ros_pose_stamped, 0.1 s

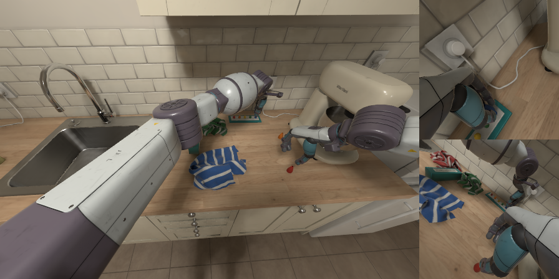R 518 -366 1014, -1 1 -100, 98 22 -1, 48, tips 21 23 153, 30 92 155, 6 92 154. L 886 -360 967, 1 0 -100, -87 49 -1, 11, tips 22 -41 153, 31 -72 155, 5 -73 155. Base. Head -5 45. Camera 195 -7 1449, 70 -6 -71, -9 -100 0
right_pose: {position: {x: 0.5183, y: -0.3663, z: 1.0139}, orientation: {x: -0.626, y: -0.780, z: 0.000, w: 0.006}}
right_gripper: {position: 0.0483}
right_thumb: {thumb_x: 0.0215, thumb_y: 0.0234, thumb_z: 0.1529}
right_index: {index_x: 0.0298, index_y: 0.0918, index_z: 0.1546}
right_middle: {middle_x: 0.0057, middle_y: 0.0924, middle_z: 0.1544}
left_pose: {position: {x: 0.8859, y: -0.3602, z: 0.9668}, orientation: {x: -0.502, y: 0.865, z: -0.003, w: 0.003}}
left_gripper: {position: 0.0112}
left_thumb: {thumb_x: 0.0219, thumb_y: -0.0412, thumb_z: 0.1531}
left_index: {index_x: 0.0306, index_y: -0.0723, index_z: 0.1548}
left_middle: {middle_x: 0.0052, middle_y: -0.0734, middle_z: 0.1548}
base: {forward: 0.0000, left: 0.0000, turn_left: 0.000}
head: {pan: -0.086, tilt: 0.785}

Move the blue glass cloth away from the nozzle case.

right_pose: {position: {x: 0.5182, y: -0.3661, z: 1.0138}, orientation: {x: -0.626, y: -0.780, z: 0.000, w: 0.006}}
right_thumb: {thumb_x: 0.0216, thumb_y: 0.0233, thumb_z: 0.1529}
right_index: {index_x: 0.0298, index_y: 0.0920, index_z: 0.1553}
right_middle: {middle_x: 0.0057, middle_y: 0.0931, middle_z: 0.1543}
left_pose: {position: {x: 0.8849, y: -0.3602, z: 0.9597}, orientation: {x: -0.502, y: 0.865, z: -0.003, w: 0.004}}
left_gripper: {position: 0.0000}
left_thumb: {thumb_x: 0.0241, thumb_y: -0.0540, thumb_z: 0.1493}
left_index: {index_x: 0.0298, index_y: -0.0623, index_z: 0.1513}
left_middle: {middle_x: 0.0055, middle_y: -0.0706, middle_z: 0.1536}
base: {forward: 0.0000, left: -0.0001, turn_left: 0.000}
